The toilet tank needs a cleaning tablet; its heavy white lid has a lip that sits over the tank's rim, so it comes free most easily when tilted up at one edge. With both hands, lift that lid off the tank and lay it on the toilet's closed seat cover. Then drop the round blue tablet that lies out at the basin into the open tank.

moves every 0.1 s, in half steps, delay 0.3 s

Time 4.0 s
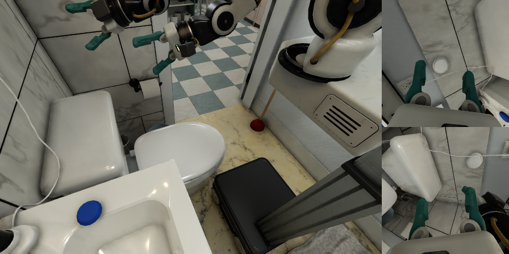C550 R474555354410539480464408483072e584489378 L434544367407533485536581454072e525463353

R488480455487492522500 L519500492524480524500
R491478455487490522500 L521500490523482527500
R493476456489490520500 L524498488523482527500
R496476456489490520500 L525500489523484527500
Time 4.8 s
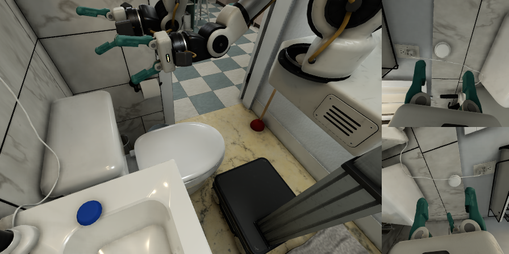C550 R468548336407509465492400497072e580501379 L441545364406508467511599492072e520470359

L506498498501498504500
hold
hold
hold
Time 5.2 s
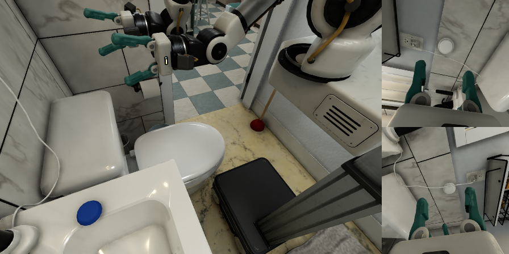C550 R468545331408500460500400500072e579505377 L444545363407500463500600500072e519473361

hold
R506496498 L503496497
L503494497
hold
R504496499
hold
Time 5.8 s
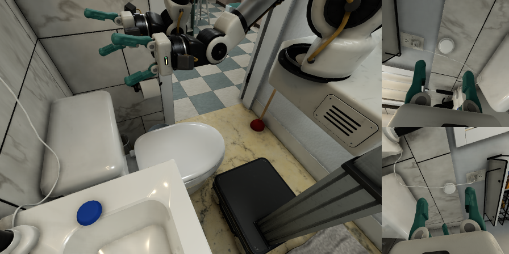C550 R468545332408500460500400500072e579505377 L444545363407500462500600500072e518474362

hold
L504498499
R504504499 L504502499
R504510499e499514496 L504510499e503512503
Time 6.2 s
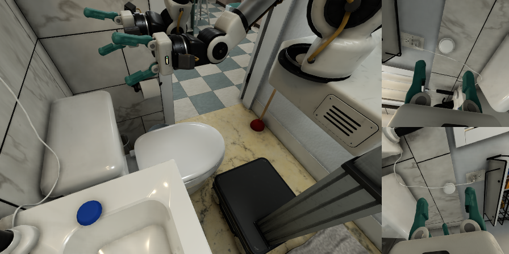C550 R469545331408500460500400500072e579504378 L444545363407500462500600500072e519473361

R503520500e499524496 L502520499e503522503
R502528499e499534496 L502528499e503532500
R502534499e500540497 L503534500e502538499
R504544499e499548498 L504542499e499546498
R504552499e499554498 L504550499e496552501
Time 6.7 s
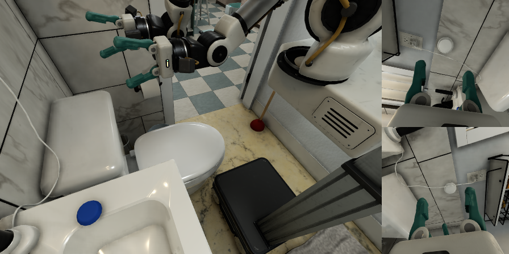C550 R469547332408500460500400500072e579507377 L444547363407500462500600500072e519476362

R504556499e497558497 L502556499e493556504
R503552497e497556497 L502554499e495554504
R502546499e499550498 L502546499e498548501
R503542500e499548498 L504542499e500544500
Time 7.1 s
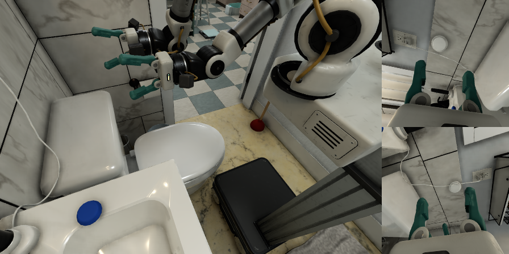C550 R469556332408500460500400500072e579515377 L444556363407500462500600500072e519484362

R504540499e499546498 L504538499e500542497
R504540499e499546498 L504540499e499544498
R503540497e499546498 L502540499e499544498
R502544499e499548498 L502544499e498546501
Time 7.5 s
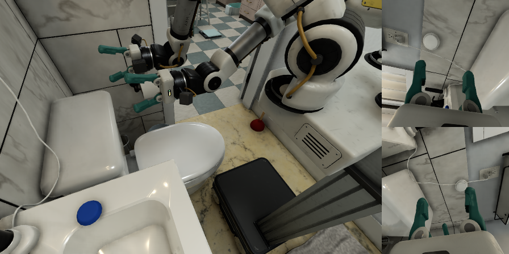C550 R468566332408500460500400500072e579526377 L444566363407500462500600500072e518494363

R503542500e499546498 L502542499e500544500
R503540500e499546498 L503540500e500544500
R504542499e499546498 L503542500e499546498
R503542497e499548498 L504542499e499546498
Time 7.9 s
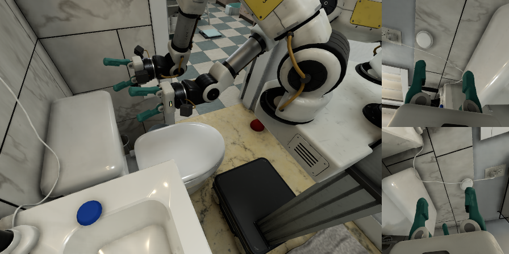C550 R469575331408500460500400500072e579534377 L444575363407500462500600500072e518503362

R503542497e499546498 L503542497e500544500
R503538500e499544498 L502538499e502542499
R503544500e499548498 L502544499e498548501
R503544500e499550498 L502544499e499546498
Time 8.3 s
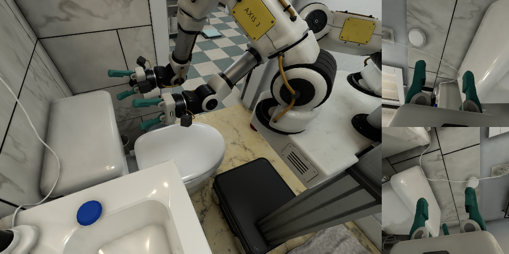C550 R469584331408500460500400500072e579543377 L444584363407500462500600500072e518512362

R503544497e499550498 L503544500e500546500
R502542499e499548498 L503542500e500546500
R503542500e499548498 L504542499e500546500
R503544500e499548498 L502544499e499546498
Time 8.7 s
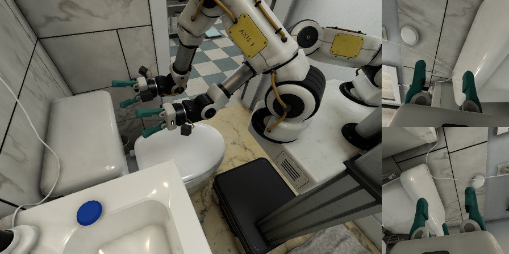C550 R469593332408500460500400500072e579552377 L444593363407500462500600500072e518521362

R504546499e499550498 L502546499e499548498
R503546497e499552498 L502546499e497550500
R502542499e499548498 L502542499e500546500
R503542500e499548498 L503542500e500544500
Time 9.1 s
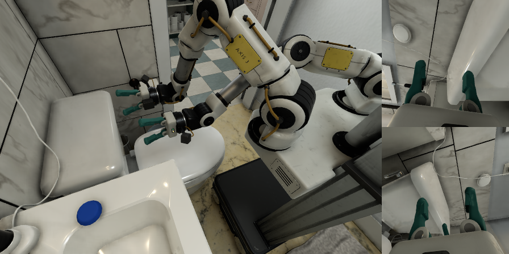C550 R469602332408500460500400500072e579561377 L444602363407500462500600500072e518530362

R503542500e499546498 L503542500e500544500
R503540500e500544500 L503538497e502542499
R502532499e500540500 L502532499e505538496
R503522497e500532500 L502522499e505528496
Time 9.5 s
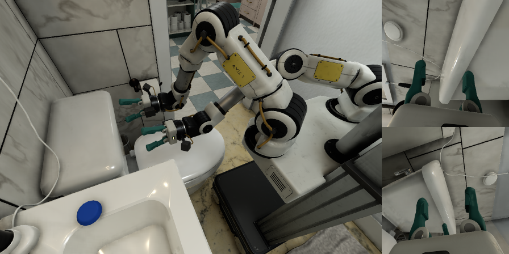C550 R469611331408500460500400500072e579571377 L444612363407500462500600500072e518540362

R503514497 L503514500e502518496
Le499508498
hold
hold
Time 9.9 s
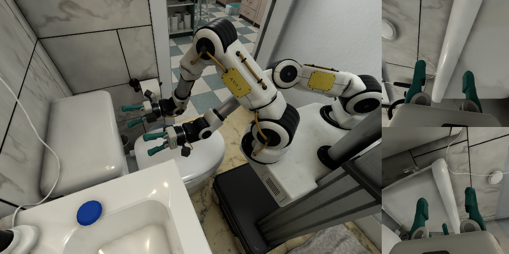C550 R469619331408500460500400500072e579578377 L444619363407500462500600500072e519547362

R503500500
hold
hold
L481502490
L462506483502500499500
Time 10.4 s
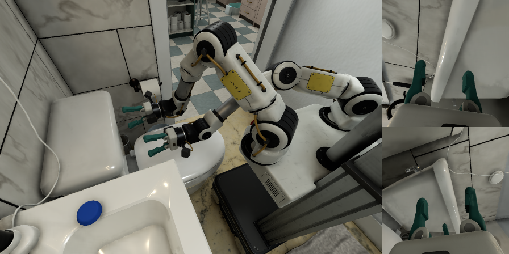C550 R469619331408500460500400500072e579579377 L444619363407500462500600500072e519548362

L449508478
L453506479
L466502485
R502496499 L480500489502500499460
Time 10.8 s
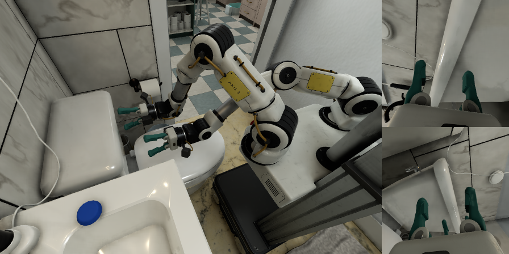C550 R469620331408500460500400500072e579579377 L439621361407500462500600500072e517549361

R496488498503500495500 L489490494503500495460
R490478498505500488500 L493478495505500488460
R489466496507500484500 L495464497507502484500
R489458494507500481500 L497458497508502485460
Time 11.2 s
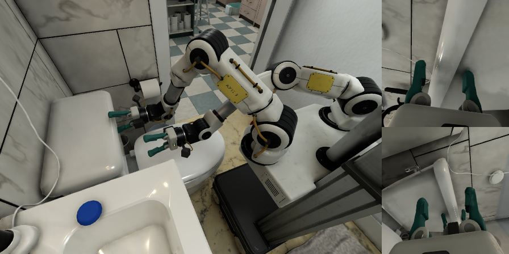C550 R468619331408500460500400500072e579579377 L432621358407501462501600501072e515552360

R492468494505500485500 L508458501506500492460
R498484494505500490500 L526464506503500497466
R499496496503500495500 L546478516502500499500
R502496499502500496500 L552478521502500499500
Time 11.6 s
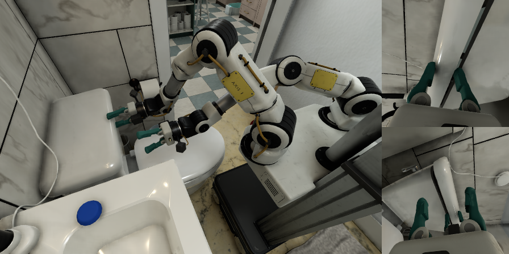C550 R466614331409511461490401496072e580574376 L432619358408514463513599505035e519545356

R502498499502500496500 L551480522502500499500
R500500497502500496500 L549476521502500499500
R499498496502500496500 L549476521503500497500
R500498497503500497500 L549478521503500497500
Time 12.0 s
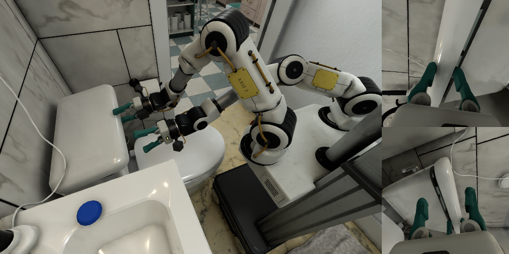C550 R464613330410518461484402493072e580573375 L440615361409519463517598507032e523540355

R500498497503500497500 L552482521502500496500
R502498499502500496500 L552482521503500497500
R502498496502500496500 L549482521503500497500
R502498496502500496500 L547482521503500497500
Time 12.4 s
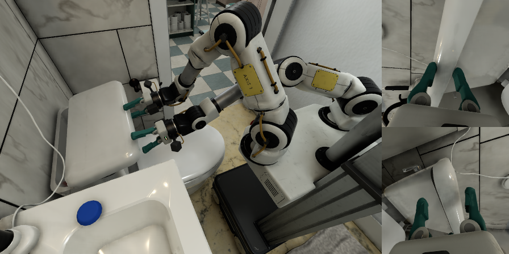C550 R463613330410520461481402492072e580574374 L447613364409521463519598508031e529536355

R502498496 L533484514
hold
R504498499
hold
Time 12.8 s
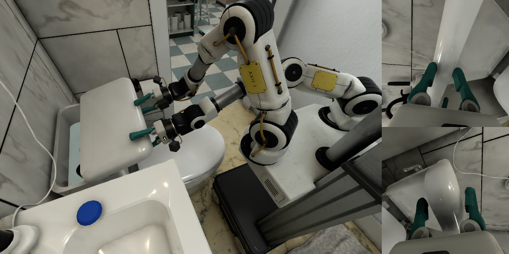C550 R462613330411524461478403491072e580575374 L456611368410524463522597509031e534533354

hold
hold
hold
R506496498
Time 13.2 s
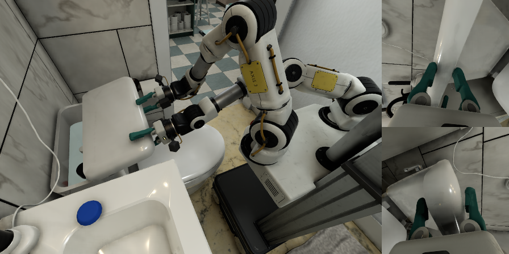C550 R462613329411524461478403491072e579575374 L458610369410524463522597510030e534533354

hold
hold
hold
R500496497
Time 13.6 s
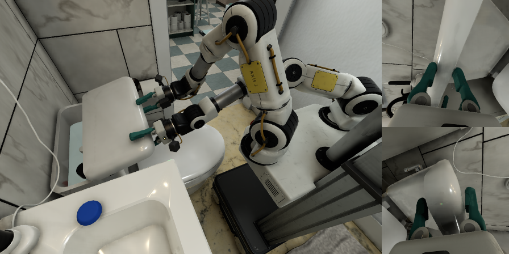C550 R463613329411524461478403491072e579575374 L458610369410524463522597510030e534533354

R498496494500500500460
R499498496500500500460
R503498497500500500460
hold
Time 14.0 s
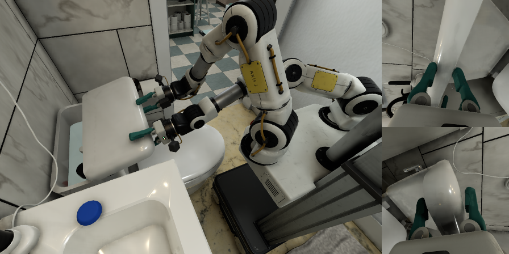C550 R462613329411524461478403491072e579575373 L458610369410524463522597510030e534533354

R506498500500500500460
R506506500500500500490
R506506500502500499490 L502496499502500499534
R506506500502500499490
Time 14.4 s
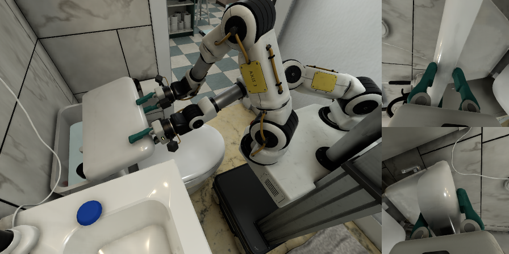C550 R461612329411524461478403491043e579576373 L458611369410523463521597509030e534533355

hold
R506504500 L502494499
hold
hold
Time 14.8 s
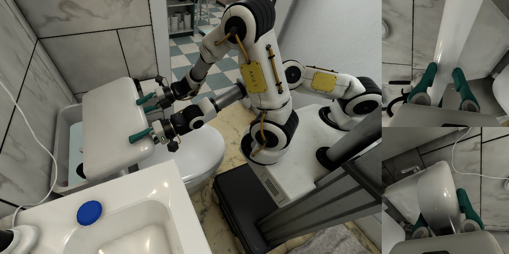C550 R461612329411523461479403491042e579577373 L458611369410523463521597509030e534533355

L500502500
L481504506
L462506514
L452506518
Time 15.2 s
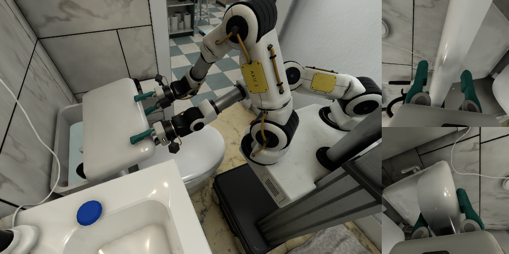C550 R462613329410520461482402492042e579578373 L458610369410524463522597510064e534533354

L449506517
L449506517500502500500
L452506518
L471504512
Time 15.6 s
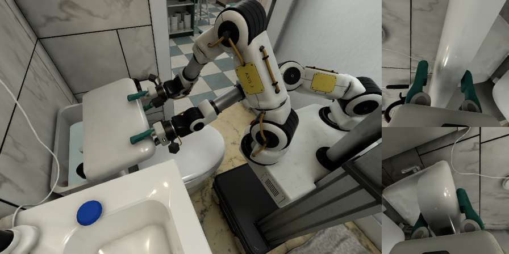C550 R462613329410520461482402492042e579577373 L450612372410524463522597510064e531536356

L490500503
hold
L500498497500500500460
L502498499500500500460
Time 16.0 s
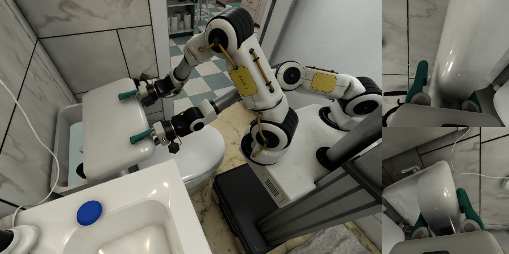C550 R462613329410520461482402492042e579577373 L442613375410524463522597510064e526540358

L502498499500500500460
hold
L500496497500500500460
L500494497501500502490
L500494497502500499490
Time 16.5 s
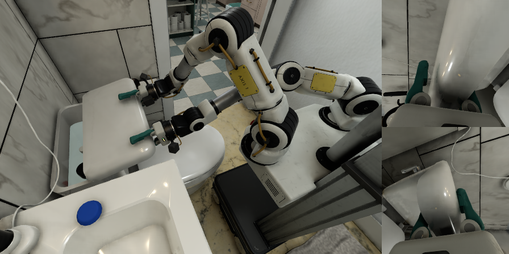C550 R462613329410520461481402492042e579578373 L442613375410525464523597510057e526540358

L500496497502500499490
hold
hold
hold
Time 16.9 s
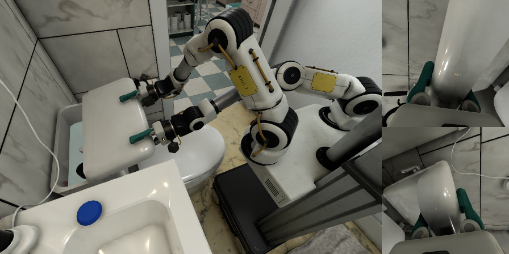C550 R461613329410521461480402492042e579577373 L442613375410523464521597509043e526540359

hold
hold
R508496501502500499500 L503492500501500502500
R510492502500500503500 L506488500500500506500
R511488501498500507500 L507484502498500510500
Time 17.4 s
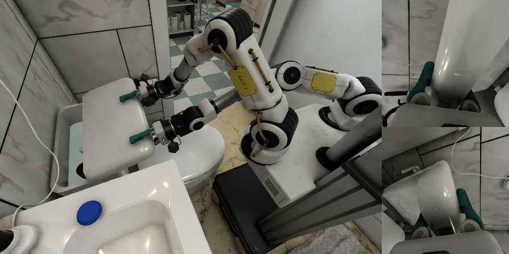C550 R461613329410521461481402492042e579577373 L442613375410523464521597509043e525541359

R513484502498500510500 L508478501498500513500
R514482501496500517500 L511476501496500517500
R513478502494500521500 L511472504494500521500
R513480502494500524500e498506501 L513474502494500524500
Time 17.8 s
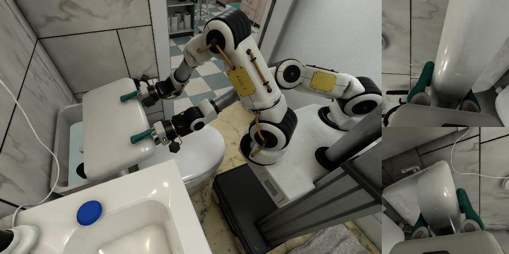C550 R462613329410519461482402492042e579576374 L442614375409520463518598508043e526541360

R513484502493500522500 L511478504494500524500
R514484501493500522500 L513478502494500524500
R514484501494500521500 L511478501494500521500
R511486501 L508482501496500517500
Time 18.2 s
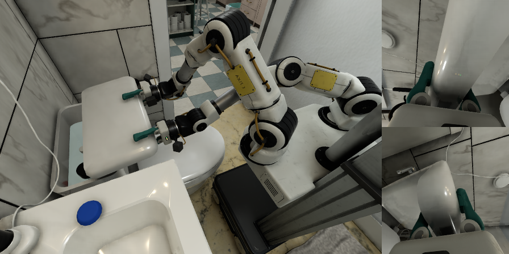C550 R464611330409510460491400495042e580575375 L444611376408510463509599505042e526542361

R507488499498500510500
hold
L504486499
hold
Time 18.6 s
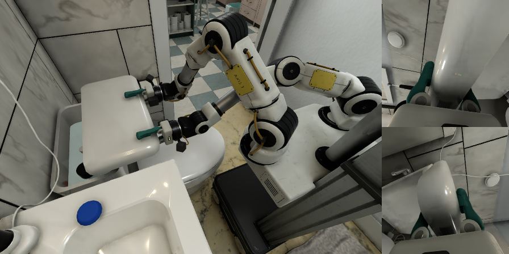C550 R465610331408501460499400499042e580575376 L445610376407502463501600502042e525543364

R510492502 L507486502
R516492507 L514488507499498508500
R526492518498498507500 L522488516
R536490527 L531486526498498507500
R545490537500498506500 L540486534498496507500
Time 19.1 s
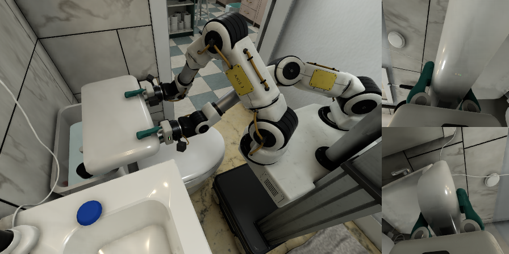C550 R466610331408501460499400498042e580575376 L446610377407502462501600502042e526543364

R555492545500496506500 L549482545
R565494555 L558482553500496506500
R573494564500494506500 L565484560498496507500
R581500567498494504500 L573492564497496505500
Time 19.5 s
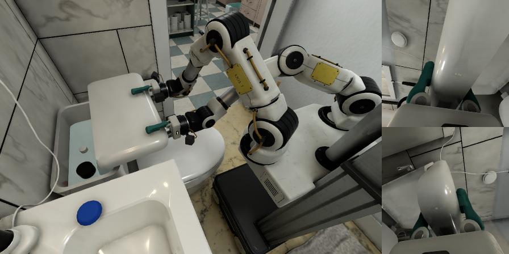C550 R473610337409502458499400499042e583569382 L452610382408502460502600502042e527544366

R587508568498492504500e540470547 L577500565498496504500
R589522561500492503500 L579512556498494504500
R587534549500492503500 L576528545497494503500
R584546539500492503500 L573540535498494501500
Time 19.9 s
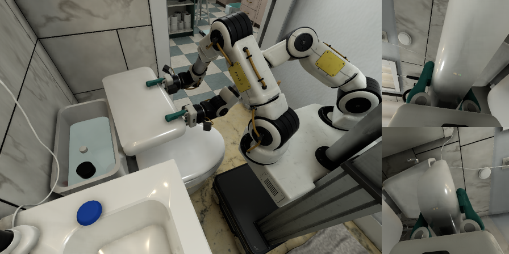C550 R487611350411502455499400498042e590561393 L464610395410503456502600503043e530545371

R580554532500490503500 L570548527498494501500e501556541
R580560526500490503500 L569554522498494501500e505558543
R581562523498490501500 L569556519498494501500e525556547
R581564523498490501500 L570556517498494501500e542556551
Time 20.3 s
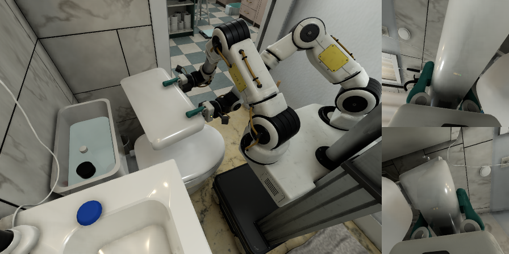C550 R504619361413505450497400496042e598556401 L479618404413505451503600505043e533552379

R581566520498490501500 L570558517498494501500e546558547
R578570517500490500500 L567562514500494500500e538562541
R576574511500490500500 L565566508499494498500e534566537
R571578502500492500500 L561570500499496498500e536566532
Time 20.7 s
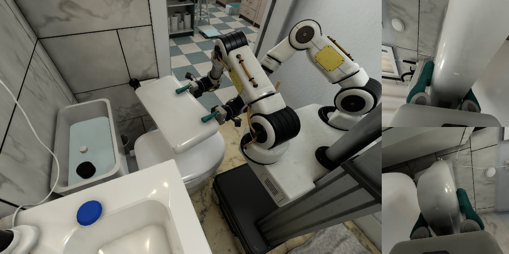C550 R519632367416508446495400494042e601559407 L492631408416508446505600506043e537562387

R564584495500492500500 L556574491500496497500e532562525
R554586480500494497500 L546578479500498497500
R538584467500496497500 L534578468502498496500
R526578459500496497500 L523570462500500497500
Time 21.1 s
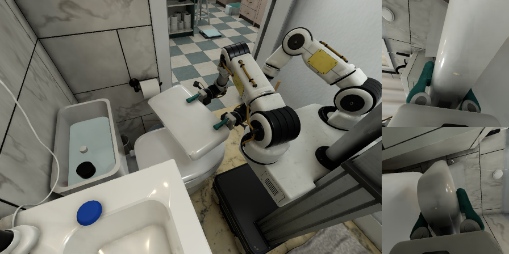C550 R533648370419512442492401491042e601567412 L504647410419512443508599509043e543573394

R520568459500496500500 L517562462502500499500
R517556464500498500500 L514548467500500500500
R514544470497498500500 L512538474500500500500
R510532475497498500500 L509526479498500501500
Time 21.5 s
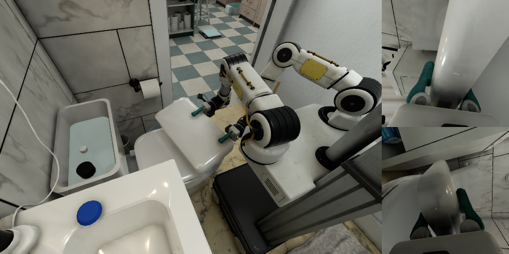C550 R540665364421518441487402487042e598579413 L510664404420518442513598513043e545584397

R509526479 L507520484498500501500
R507524481497498500500 L507518484498500501500
R507522481497498500500 L505518485500500500500
R507520481497498500500 L505516485497500500500
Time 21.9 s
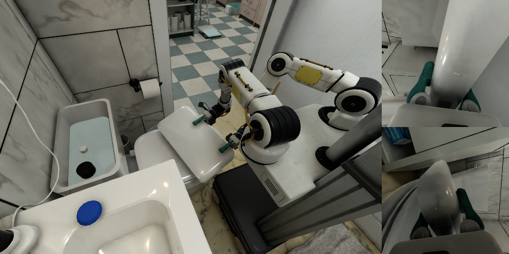C550 R542675359422522442483403485042e595588412 L512674399421522443517597515043e545590397

R507518484496498501500 L505512488498500501500
R506514489 L505506493
L505500496502500499500
hold
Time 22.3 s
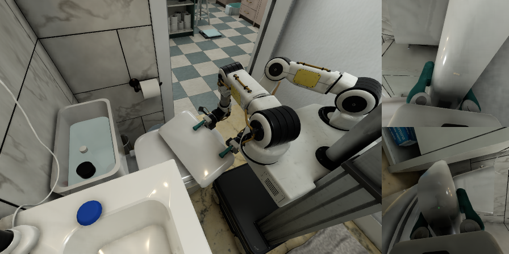C550 R542680356422524442481403485042e594592410 L512680396421524443519597515043e545593397

L502494499
hold
L500500497503500497524
hold
hold
